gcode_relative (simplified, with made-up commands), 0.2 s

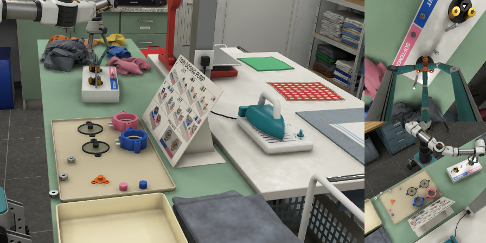R 610 139 105, 0 0 -100, -97 23 0, 12, tips 0 -12 199, 10 6 199, -12 6 199. Base. Camera 61 -1924 752, 41 82 -40, 91 -42 7

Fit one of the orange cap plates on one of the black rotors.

G91 G1 X-0.3 Y-1.0 Z-0.3 A0.0 B0.0 C0.0 S0.0
